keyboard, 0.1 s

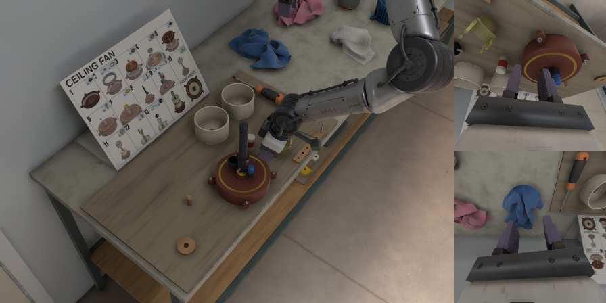R 186 858 1273, 0 100 0, -42 0 -91, 45. L 109 987 804, -24 96 12, -42 1 -91, 32. Base. Camera 1105, 0 78 63, 100 0 0

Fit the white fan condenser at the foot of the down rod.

L> a6 f5 w22 q7 z8
